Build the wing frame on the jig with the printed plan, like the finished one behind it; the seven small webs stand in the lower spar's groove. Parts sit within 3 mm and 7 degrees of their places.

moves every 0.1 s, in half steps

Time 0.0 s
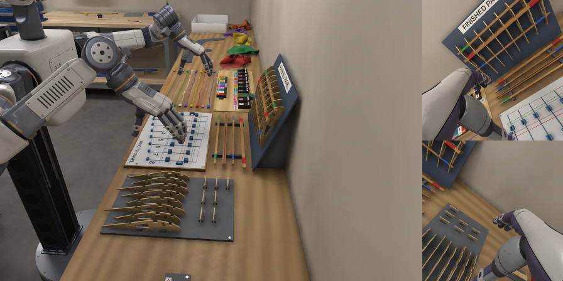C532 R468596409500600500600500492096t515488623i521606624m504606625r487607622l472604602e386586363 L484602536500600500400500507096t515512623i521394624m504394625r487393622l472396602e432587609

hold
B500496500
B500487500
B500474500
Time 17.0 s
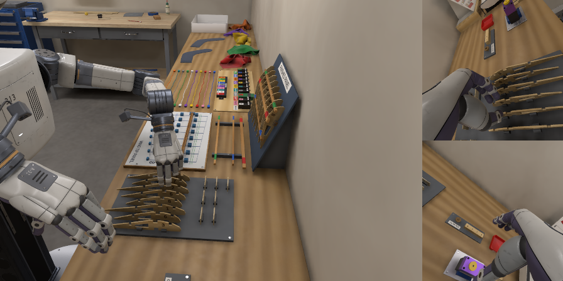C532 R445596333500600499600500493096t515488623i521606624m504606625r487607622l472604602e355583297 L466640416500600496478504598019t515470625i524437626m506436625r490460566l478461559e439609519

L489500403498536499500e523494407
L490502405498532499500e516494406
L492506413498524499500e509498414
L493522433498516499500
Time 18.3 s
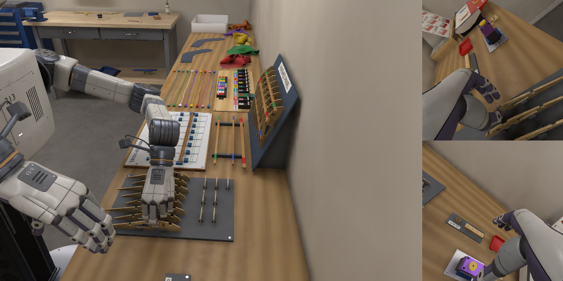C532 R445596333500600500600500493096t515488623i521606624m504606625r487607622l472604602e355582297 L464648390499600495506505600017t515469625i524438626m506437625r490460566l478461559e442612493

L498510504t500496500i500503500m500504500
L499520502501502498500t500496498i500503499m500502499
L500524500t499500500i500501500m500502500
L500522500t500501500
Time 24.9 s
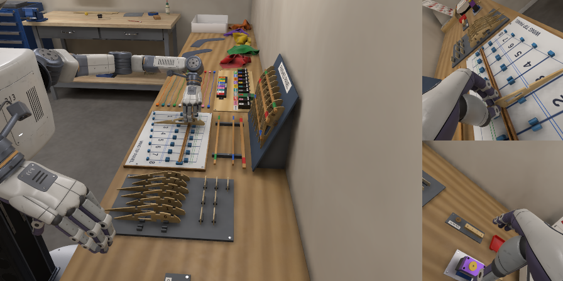C532 R445596333500600500600500493096t515488623i521606624m504606625r487607622l472604602e355583297 L477651530499600494507506600000t515460624i523447625m506447624r490457556l478458551e403603566

L500510500
L500510500
L500508500
hold
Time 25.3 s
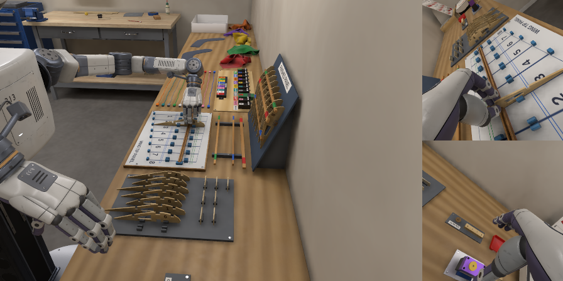C532 R445596333500600500600500493096t515488623i521606624m504606625r487607622l472604602e355583297 L477653530499600494507506600000t515460624i523447625m506447624r490457556l478458551e403604566

L500502500
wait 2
Lt501491497i499504498m500504498
Lt500497499i500501499m500501499
Lt500501500i500499500m500499500
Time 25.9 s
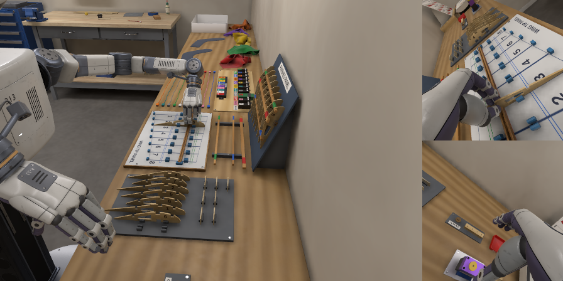C532 R445596333500600500600500493096t515488623i521606624m504606625r487607622l472604602e355583297 L477653530499600494507506600000t515461624i523446625m506446625r490457556l478458551e403604566

Lt500503500i500497500m500497500
Lt500503500
hold
L500498500i500498500m500498500r500501502l500501501
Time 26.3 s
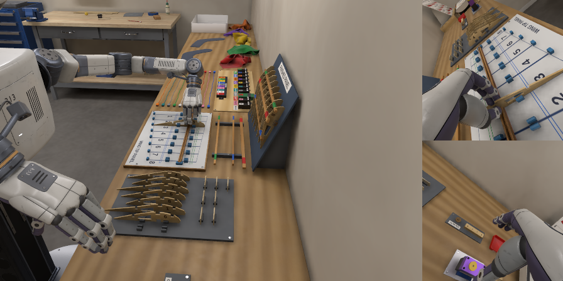C532 R445596333500600500600500493096t515488623i521606624m504606625r487607622l472604602e355583297 L477653530499600494507506600005t515463624i523444625m506444624r490457556l478458551e403604566

L500490500i500498501m500498501r500500504l501503503
L500476500t500501501i500498501m500498501r500501504l501502506
L500456496r500503504l500501504
L499444488m500499500r500503504l500500502
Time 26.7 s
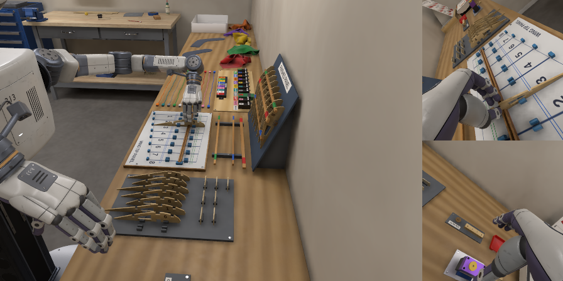C532 R445596333500600500600500493096t515488623i521606624m504606625r487607622l472604602e355583297 L477648529499600494507506600009t515465624i524441625m506442625r490459561l478460556e403603566

L497450468t500501500r500501505l500500502
L493466444
L492484417r500500502
L489496398r500500501l500500502e516504490
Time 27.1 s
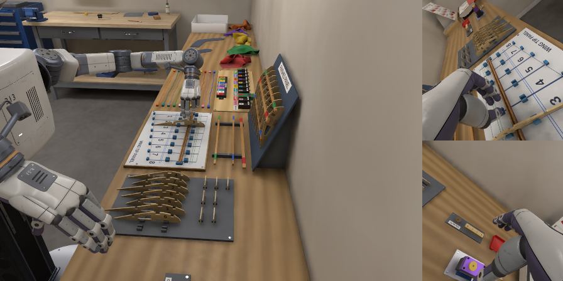C532 R445596333500600500600500493096t515488623i521606624m504606625r487607622l472604602e355583297 L476641521499600494507506600010t515466624i523441626m506441625r490460565l478460558e405602566

L488500387e523506484
L488500387e527510479
L488500387l501501501e532514473
L488500387500500500500e536514468
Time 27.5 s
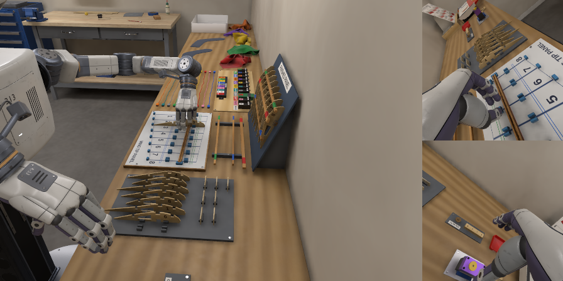C532 R445596333500600500600500493096t515488623i521606624m504606625r487607622l472604602e355582297 L473641494499600494507506600010t515466624i523441626m506441625r490460566l478461559e410604561

L488500387e541512464
L488500387
L489500385
L488498387
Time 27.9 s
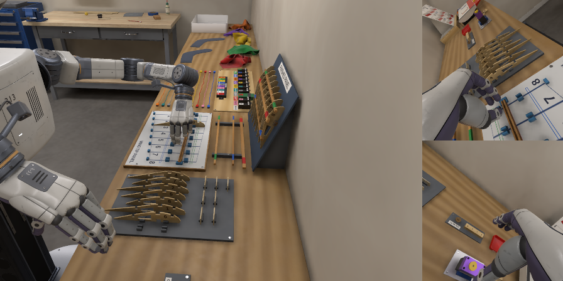C532 R445596333500600499600500493096t515488623i521606624m504606625r487607622l472604602e355583297 L471640470498600495507505600010t515466624i523441626m506441625r490460566l479461560e420607552

L488500387501500498500
L488500387
L489500385e547504431
L489500385e544500428
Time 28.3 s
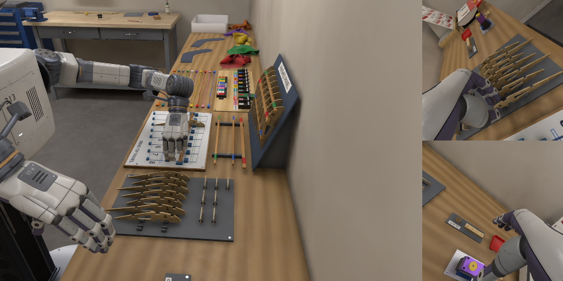C532 R445596333500600499600500493096t515488623i521606624m504606625r487607622l472604602e355583297 L469640448499600495507505600010t515466624i523441626m506441625r490460566l479461560e430609538

L488500387e542500422
L488500387
L488500387
L488498387499500497500
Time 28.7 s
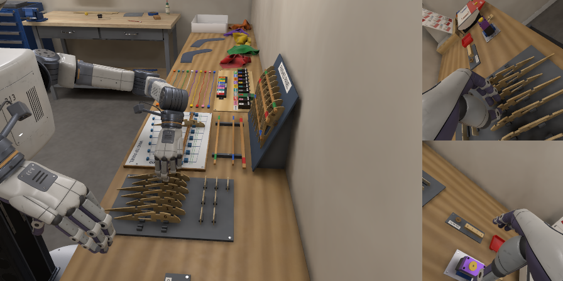C532 R445596333500600499600500493096t515488623i521606624m504606625r487607622l472604602e355583297 L466640421499600495507505600010t515466624i523441626m506441625r490460566l479461560e439609520

L489500394
L489506403
L491522428
L495534454
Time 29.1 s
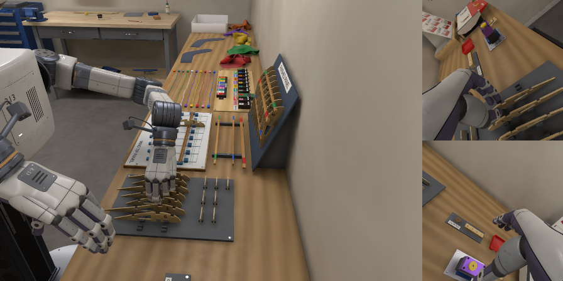C532 R445596333500600499600500493096t515488623i521606624m504606625r487607622l472604602e355583297 L464642401500600495507505600010t515466624i523441626m506441625r490460566l479461560e442610503

L498536479e498510486
L499528493
L500516500
hold
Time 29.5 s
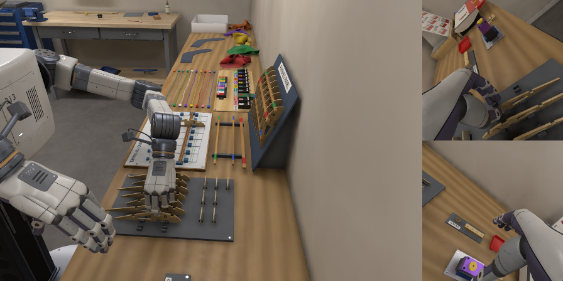C532 R445596333500600499600500493096t515488623i521606624m504606625r487607622l472604602e355583297 L464648398500600495507505600010t515466624i523441626m506441625r490460566l479461560e442612501

hold
hold
L500504500
L501510498
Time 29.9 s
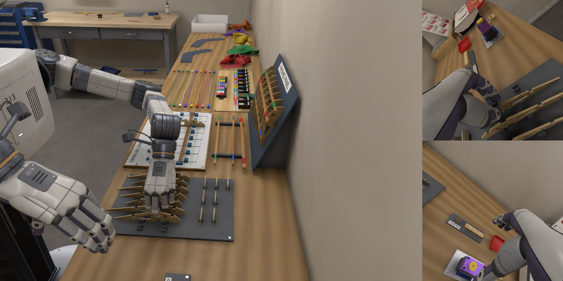C532 R445596333500600500600500493096t515488623i521606624m504606625r487607622l472604602e355583297 L464649398500600495507505600010t515466624i523441626m506441625r490460566l479461560e442612501

L501518498
L500524500500498500500
L500522500
L500514500
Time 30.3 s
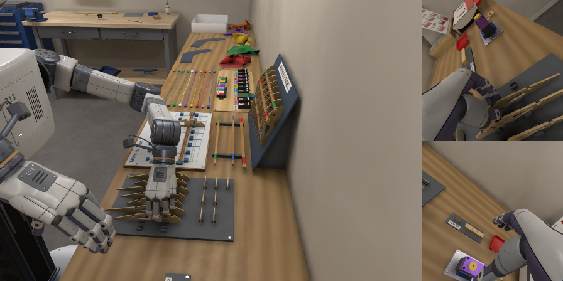C532 R445596333500600500600500493096t515488623i521606624m504606625r487607622l472604602e355583297 L464653398500600495506505600010t515466624i523441626m506441625r490460566l479461560e441614501

L500506500
hold
hold
Lt500495500i500505500m500505500
L500500500
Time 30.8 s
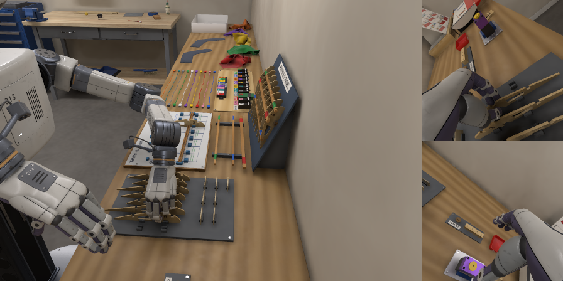C532 R445596333500600500600500493096t515488623i521606624m504606625r487607622l472604602e355583297 L464654398500600495506505600005t515464625i524444626m506443625r490460566l479461560e441615501

Lt500495500i500506500m500505500
Lt500495500i500505500m500505500
Lt500497499i500502499m500501499
Lt501491497i499504498m499503498r500500498l500499498
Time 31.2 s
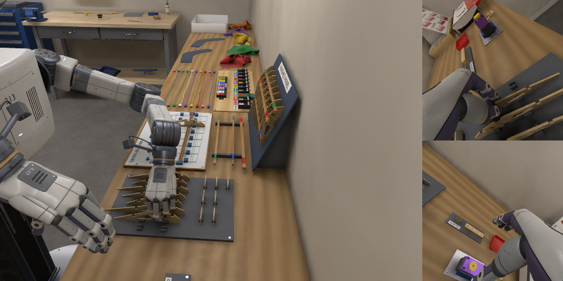C532 R445596333500600500600500493096t515488623i521606624m504606625r487607622l472604602e355583297 L464654398500600495506505600000t515462625i524447626m507446626r490460566l479461560e441614500

Lt502486494i498506496m499505496r500500497l501500497
Lt502486495i498507497m499506497l501500497
Lt502486495i498508497m500507497r500500497l501500497
Lr500500497
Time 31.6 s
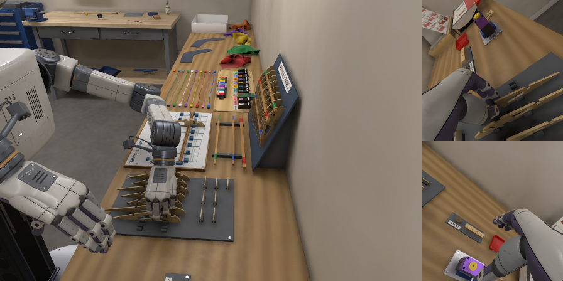C532 R445596333500600500600500493096t515488623i521606624m504606625r487607622l472604602e355583297 L464654398500600495506505600000t515460624i524447625m506446625r490460562l480461556e441615501

Lr500500497l500500498
L500498500r500500497l500500498
L500496500
L500488500r500499497l500499498
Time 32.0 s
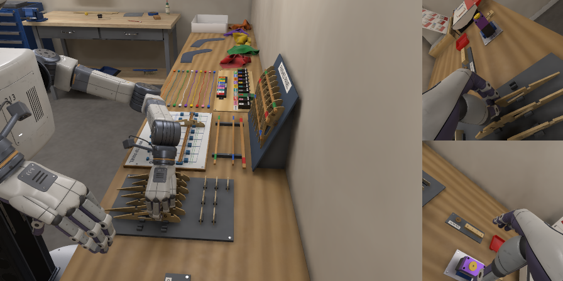C532 R445596333500600500600500493096t515488623i521606624m504606625r487607622l472604602e355583297 L464653398500600495506505600000t515460624i524447625m507447625r491460559l479461554e441614500

L500478500
L500458500
L501442503r499499499l500499499
L501444516
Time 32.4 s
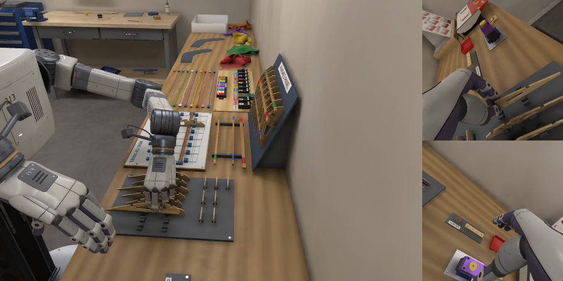C532 R445596333500600500600500493096t515488623i521606624m504606625r487607622l472604602e355583297 L464645398500600495506505600000t515460624i524447625m507447625r490459557l479460552e442611501

L503458532
L508476561r500499499l500499499
L510492584
L513500602e482498588
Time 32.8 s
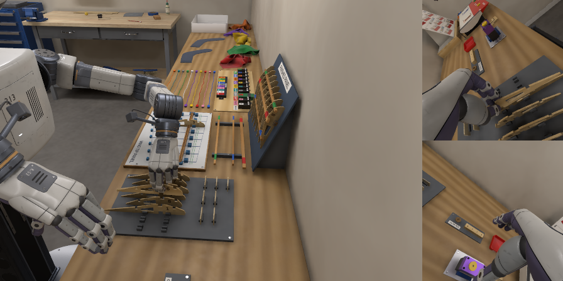C532 R445596333500600500600500493096t515488623i521606624m504606625r487607622l472604602e355583297 L465639410500600495506505600000t515460624i524447625m507447625r490458556l478458551e441609511

L513502607
L513502611
L511502611501500503500
L513500611
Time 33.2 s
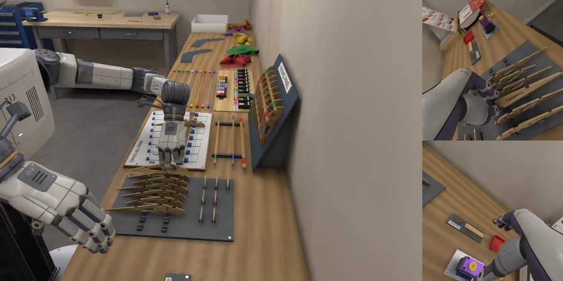C532 R445596333500600500600500493096t515488623i521606624m504606625r487607622l472604602e355583297 L468640436500600495506505600000t515460624i524447625m507447625r490458556l478458551e435609530

L514500610
L513500611
L513500611e456486568
L514500610e456484563
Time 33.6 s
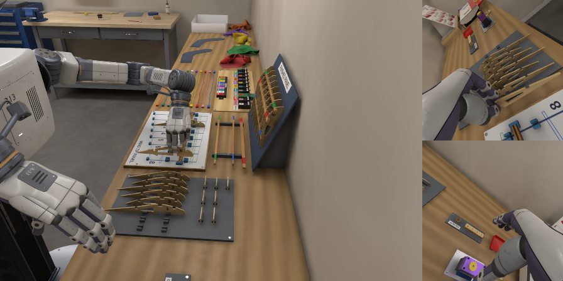C532 R445596333500600500600500493096t515488623i521606624m504606625r487607622l472604602e355582297 L471639460500600495506505600000t515460624i524447625m507447625r490458556l478458551e425608546

L513500611e454486558
L513502611e455490550
L513500607e459488543
L510504593e465490534
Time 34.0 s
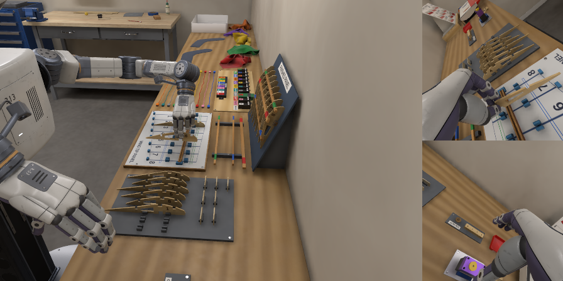C532 R445596333500600500600500493096t515488623i521606624m504606625r487607622l472604602e355582297 L473640483500600495506505600000t515460624i524447625m507447625r490458556l478458551e415605557

L510508575e473492525
L506526549
L504540524
L502540510
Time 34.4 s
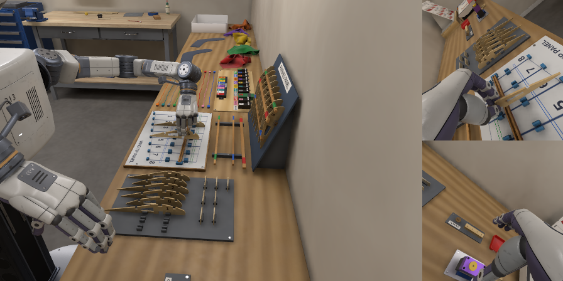C532 R445596333500600500600500493096t515488623i521606624m504606625r487607622l472604602e355583297 L474645492499600495506505600000t515460624i524447625m507447625r490458556l478458551e411605560

L501530503
hold
hold
L500500500
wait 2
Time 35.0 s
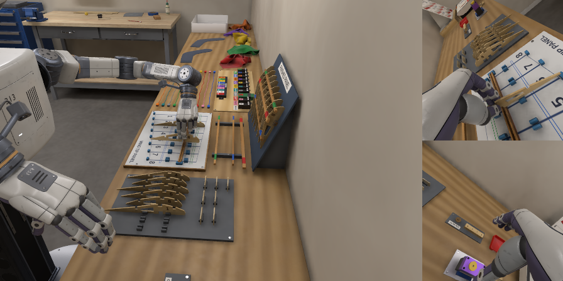C532 R445596333500600500600500493096t515488623i521606624m504606625r487607622l472604602e355583297 L474648493499600495506505600000t515460624i524447625m507447625r490458556l478458551e411607560

L501502498499500497500
L500506496498498495500
L499508497
L500508500
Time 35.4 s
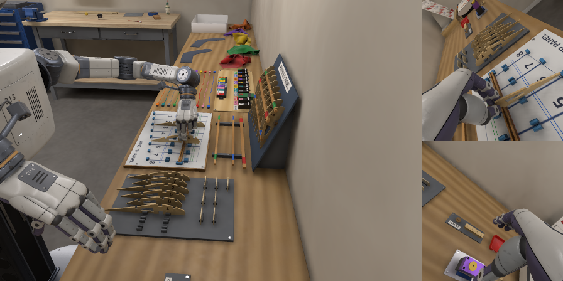C532 R445596333500600500600500493096t515488623i521606624m504606625r487607622l472604602e355583297 L474649492502600494505506600000t515460624i524447625m507447625r490458556l478458551e410607561

L501510498
L501512498
L500510500
L500510500
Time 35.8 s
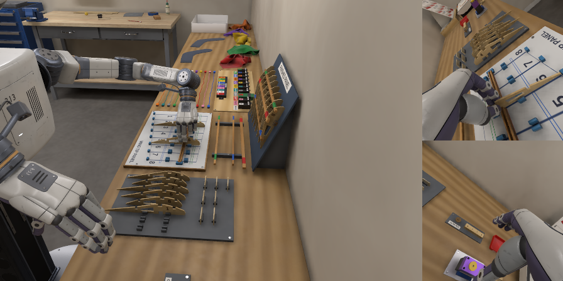C532 R445596333500600500600500493096t515488623i521606624m504606625r487607622l472604602e355583297 L475651492502600494505506600000t515460624i524447625m507447625r490458556l478458551e409608561

L500510500
L500510500
hold
hold
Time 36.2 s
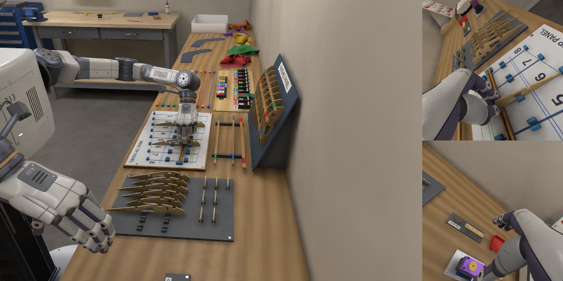C532 R445596333500600500600500493096t515488623i521606624m504606625r487607622l472604602e355583297 L475653492502600494505506600000t515460624i524447625m507447625r490458556l478458551e409609560

Lt501490497i499506498m499505498r500499500
Lt500497499i500502499m500502499
Lt500501500i500499500m500499500r500501500
Lt500503500i500497500m500497500r500501500
